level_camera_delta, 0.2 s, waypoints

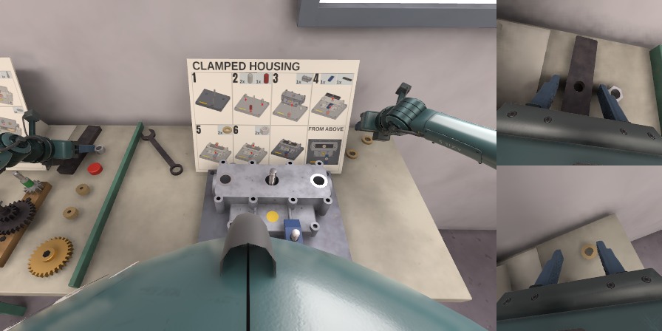R 368 507 540, 12 77 63, 98 0 -19, 58. L -521 553 503, 6 72 69, 100 0 -9, 65. Base. Head 0 52. Camera 1419, 0 79 62, 100 0 0

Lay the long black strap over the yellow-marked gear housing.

L500500500500500500463 B500500500 E500499
